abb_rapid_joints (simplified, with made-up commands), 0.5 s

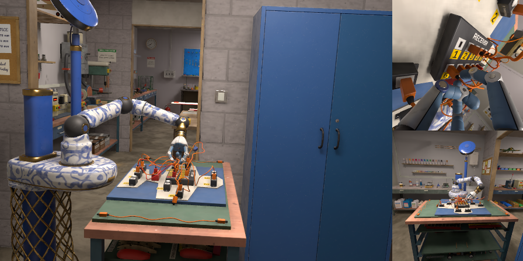R joints -86 73 -69 79 23 76 103, 462 265 95, 20 -66 -72, 14 -71 69, 21, tips 0 27 100, 13 6 139, -12 7 139. Torso joints 573. Base. Camera 1186 -1442 555, -34 93 -15, 93 35 4
MoveAbsJ [-86.4,73.1,-68.6,79.2,23.2,75.7,103.4], v10, fine, tool0;
g_MoveTo 21.1;
Set_thumb [0.0,27.2,99.5];
Set_index [12.9,6.1,139.5];
Set_middle [-12.5,6.7,139.2];
Set_torso [572.6];
Set_base [0.0,0.0,0.0];

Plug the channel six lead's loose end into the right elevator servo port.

g_MoveTo 32.8;
Set_thumb [0.0,27.7,100.1];
Set_index [19.9,11.4,146.6];
Set_middle [-19.7,11.1,146.5];
Set_base [0.1,0.0,0.0];
